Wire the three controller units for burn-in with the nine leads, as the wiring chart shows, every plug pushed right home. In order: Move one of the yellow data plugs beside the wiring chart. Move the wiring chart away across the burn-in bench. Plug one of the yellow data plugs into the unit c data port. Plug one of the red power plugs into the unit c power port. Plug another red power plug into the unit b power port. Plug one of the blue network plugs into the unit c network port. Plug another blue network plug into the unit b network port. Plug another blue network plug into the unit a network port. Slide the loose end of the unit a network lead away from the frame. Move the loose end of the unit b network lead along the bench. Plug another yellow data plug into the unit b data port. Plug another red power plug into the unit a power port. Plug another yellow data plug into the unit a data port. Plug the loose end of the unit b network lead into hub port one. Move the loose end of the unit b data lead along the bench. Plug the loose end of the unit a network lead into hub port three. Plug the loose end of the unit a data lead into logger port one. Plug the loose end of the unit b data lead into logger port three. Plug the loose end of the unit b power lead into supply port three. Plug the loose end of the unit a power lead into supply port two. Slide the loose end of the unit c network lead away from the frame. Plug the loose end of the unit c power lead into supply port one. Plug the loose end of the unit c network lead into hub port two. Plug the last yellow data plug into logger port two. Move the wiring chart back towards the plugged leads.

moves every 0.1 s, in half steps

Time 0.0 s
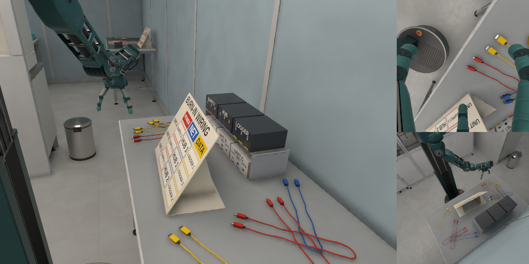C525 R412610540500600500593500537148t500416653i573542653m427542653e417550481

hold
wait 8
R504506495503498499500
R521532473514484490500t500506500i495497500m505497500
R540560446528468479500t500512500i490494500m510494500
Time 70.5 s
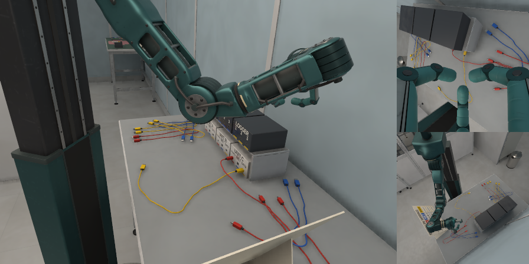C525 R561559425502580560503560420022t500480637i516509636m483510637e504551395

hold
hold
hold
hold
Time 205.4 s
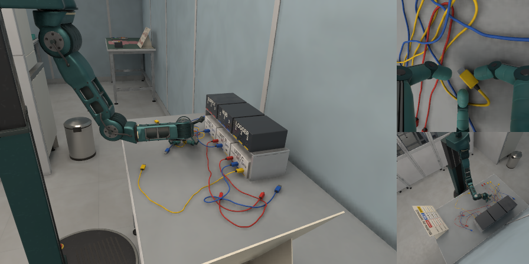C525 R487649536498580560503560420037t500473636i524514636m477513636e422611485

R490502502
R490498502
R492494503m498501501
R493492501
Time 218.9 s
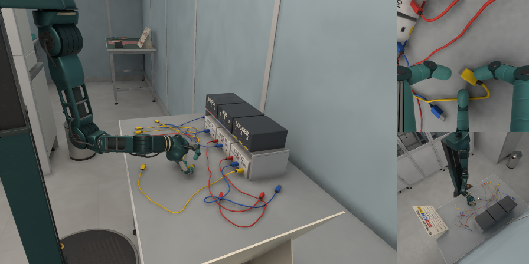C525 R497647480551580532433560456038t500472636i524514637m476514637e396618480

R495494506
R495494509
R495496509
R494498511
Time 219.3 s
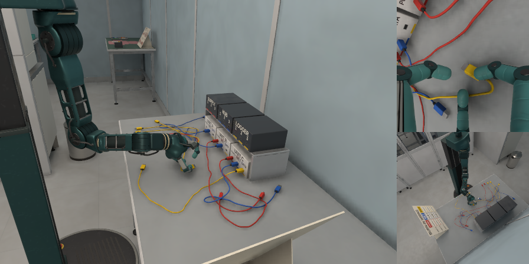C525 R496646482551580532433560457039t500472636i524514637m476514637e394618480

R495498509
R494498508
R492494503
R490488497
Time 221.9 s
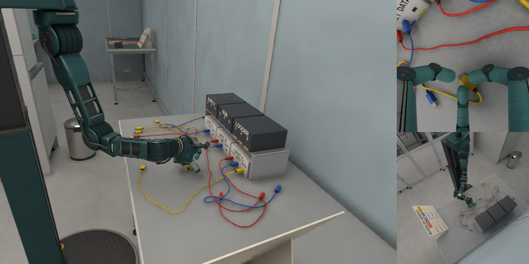C525 R500645479536580548452560436017t500480634i514508632m487507633e412613470

R501518503t500499502i504502503m496503503
R499512502m493504504
R496506500m494503503
R494500499m496502502
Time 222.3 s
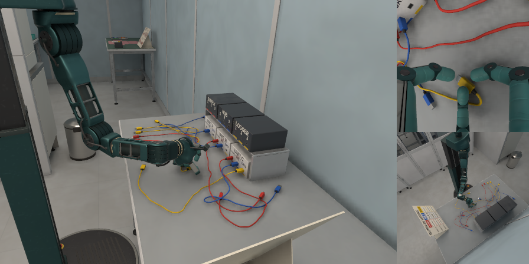C525 R500647479536580548452560436027t500478637i519511636m482510636e412613470

R488494498m497502502
R483494498
R487496500m498501502
hold
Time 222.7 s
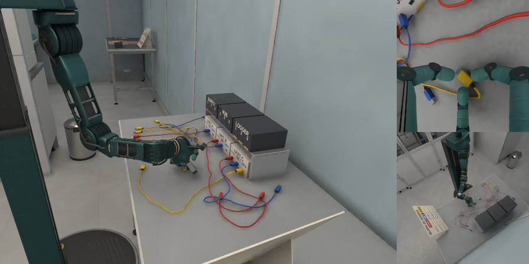C525 R497646479537580548452560436029t500478637i519511637m480512637e410614471

hold
R500500500m501499499
hold
R500500500499498502500
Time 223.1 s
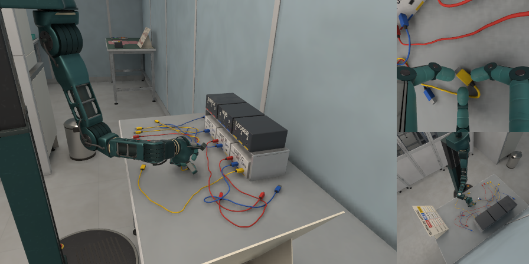C525 R497646479536580548452560436028t500478637i519511637m480512637e410614471

R498498504488496510500t500503498i496498498m505497497
R499496506478492516500t500502500i499499500m502499500
R500496504472494519500t500504498i495497497m505497497
R499502502471496521500t500500501i500500501m500500501
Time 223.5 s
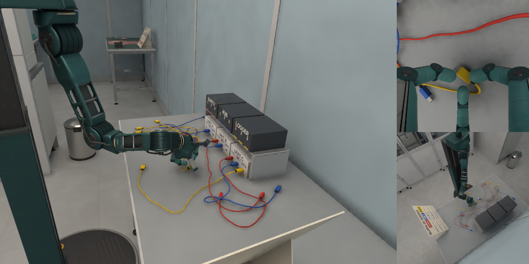C525 R497646479525590536449544426021t500481635i516509635m484509635e413613471

R497504501468498522500
R497506501471500521500
R498506499478500516500
R498508499486500509500
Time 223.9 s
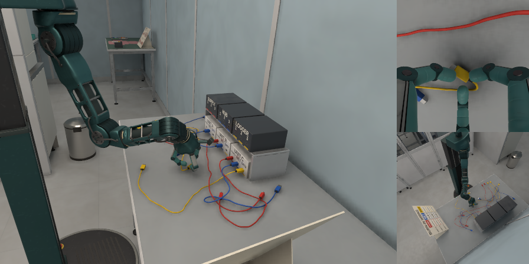C525 R496648479513597519445523420023t500480637i517510637m483510636e418612473

R497510501493500505500
R496510503
R495508504
R495508504
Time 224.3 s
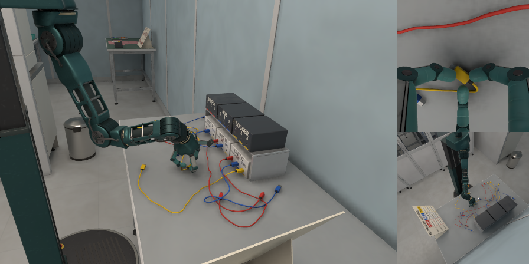C525 R495650479511598517445521419023t500480637i517510637m483510636e418612474

R497508505
R498508504i501500500
R499506502
hold
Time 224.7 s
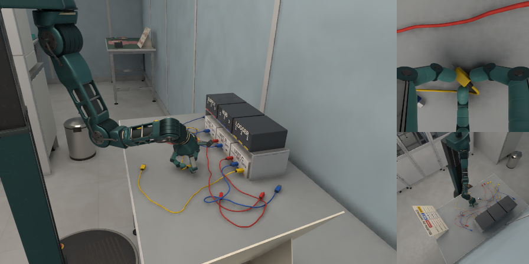C525 R495651480511598517445521419024t500480636i518510637m483510636e417612474

hold
hold
hold
Rt500499501
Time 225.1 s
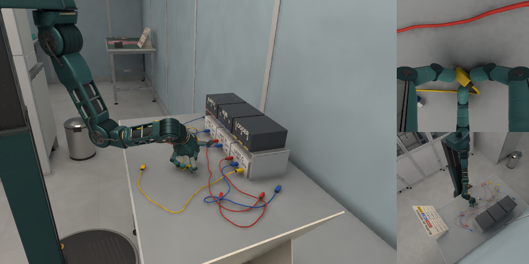C525 R495651480511598517445521419024t500480636i518510637m483510636e417612474

hold
hold
R501500498
R503500499
R504500500t500499501
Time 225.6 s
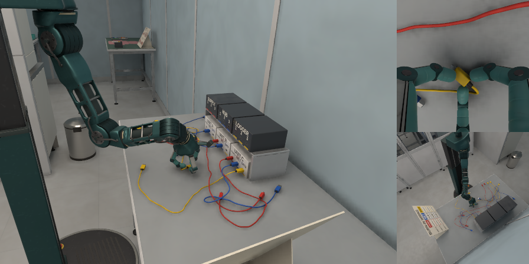C525 R495651480511598517445521419024t500479636i518510637m483510636e417612474

R505502503
R504502505
R503502506
hold
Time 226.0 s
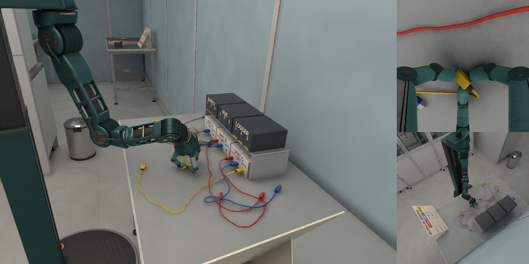C525 R496651480511598517445521419024t500479637i518510637m483510637e418612474

hold
hold
Rt500506500i495497500m504497500
hold
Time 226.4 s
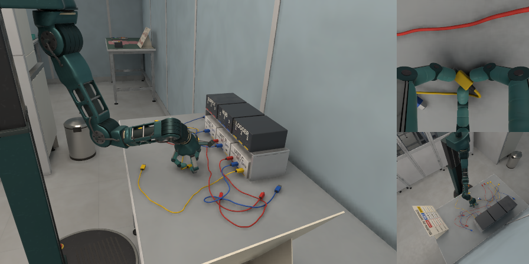C525 R496651481511598517445521419023t500480637i517510637m483510637e418612474

hold
Rt500500498i498499498m502499498
Rt500502497i495497496m505497496
Rt500505495i492495493m508495493
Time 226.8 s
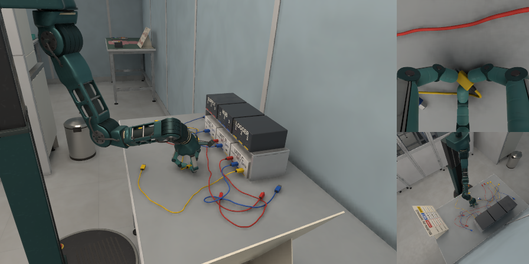C525 R496651481511598517445521419018t500482636i515509637m485509637e418612474

Rm509495494
hold
Rm507496496
hold
hold
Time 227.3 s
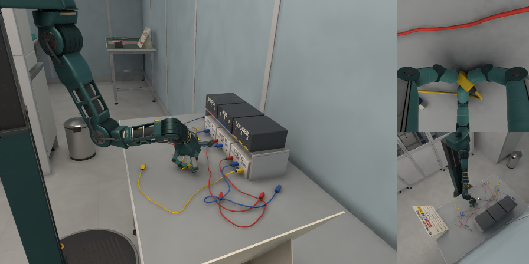C525 R496651481511598517445521419017t500483636i515508636m486508635e418612474

R504496493500514500500
R506492488498528499500
R506492483498536499500
R505496482500538500500
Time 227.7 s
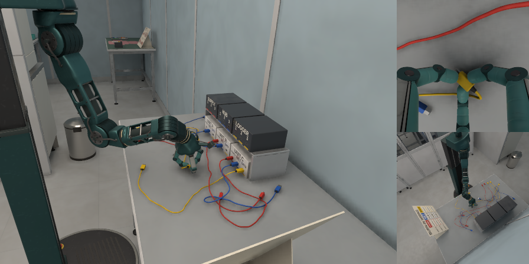C525 R497650478515598514430520432017t500483636i515508636m486508635e415613475

R505498482500538500500
R506498483500538500500
R507498483499538497500t500506497i491495495m508495495
R504500484498538499500
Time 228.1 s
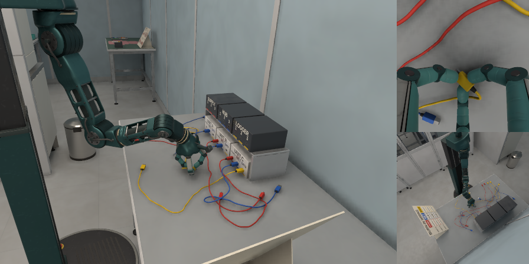C525 R498649474518598510414521454016t500483636i515508636m486508635e412614477

R503500486498536499500
R503500486500536500500
R503500486500538500500
R506500485498538499500
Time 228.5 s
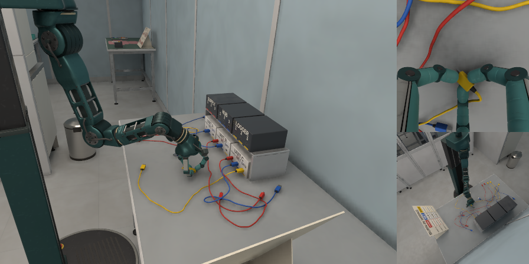C525 R499649471520598505405521479016t500484636i515508636m486508635e409615478

R506502485498536499500
R502502488500534500500
R499504497500524500500
R497508505
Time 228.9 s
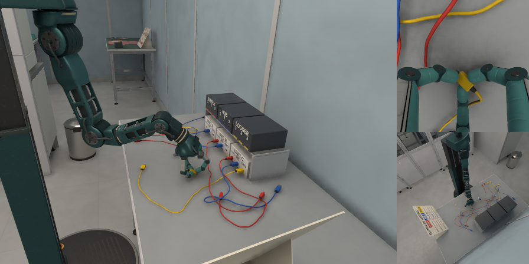C525 R500650469521598500402521498016t500484636i515508636m486508635e408615480

hold
R499504502500500500500
R500500500
hold
Rt500505497i493496496m507496496
Rt500502499i497499499m502499499
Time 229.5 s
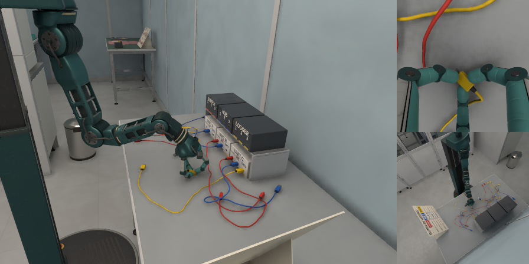C525 R499651470521598500402521499016t500484636i515508636m486508635e407616480

Rt500499500i501500500m499500500
Rt500498500
Rt500497500i502501500m499501500
Rt500497500m498501500
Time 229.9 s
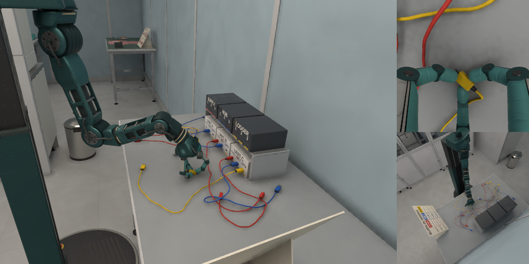C525 R499651470521598500402521499021t500481637i517510637m484509636e407616480

Rt500494500i505503500m495503500
Rt500493500i506504500m492505500
Ri505503500m494503500
hold
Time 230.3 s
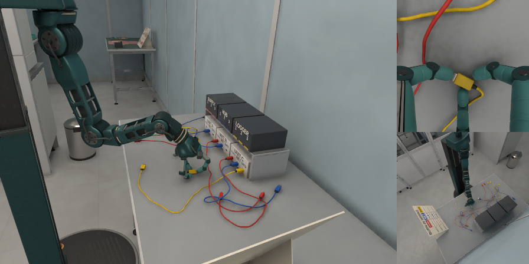C525 R499651470521598500402521499035t500474637i522513637m477513636e407616480

hold
hold
hold
R500498500
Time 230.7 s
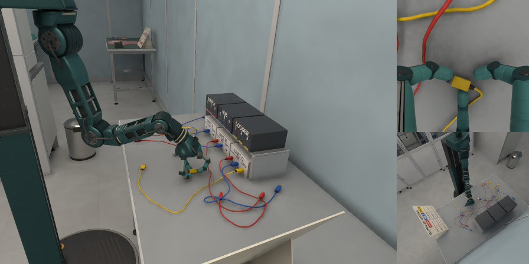C525 R500651470521598500402521499036t500474637i523513637m477513636e407616480

R500494500
R500482500
R500472500
R495464502
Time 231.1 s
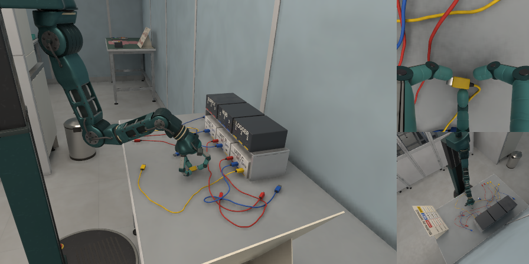C525 R499647470521598500402521499036t500474637i523513637m477513636e408615480

R488464501
R491476500
R496490500
hold
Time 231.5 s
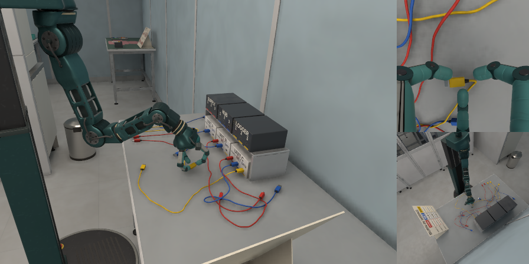C525 R498642470521598500402521499036t500474637i523513637m477513636e409615480

hold
hold
hold
R501500503503488495500t500505500i497498500m502499501
